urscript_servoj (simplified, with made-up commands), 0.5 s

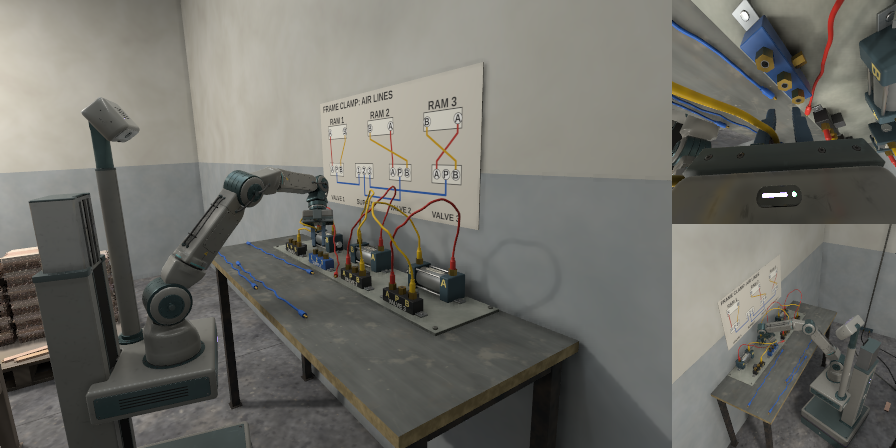R joints -17 37 23 67 -30 103 -35, 549 195 99, -14 -46 -87, 96 -29 0, 23. Torso joints 288. Base. Camera 229 -1090 429, 28 94 -20, 95 -30 -4
servoj([-0.2916, 0.6387, 0.4058, 1.1620, -0.5279, 1.8038, -0.6190])
rq_move(202)
set_torso([0.288])
set_base([0.000, 0.000, 0.0000])

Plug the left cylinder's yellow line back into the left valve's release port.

servoj([-0.1703, 0.5163, 0.4863, 1.2829, -0.3323, 1.5207, -0.6138])
set_base([0.000, 0.000, 0.0008])
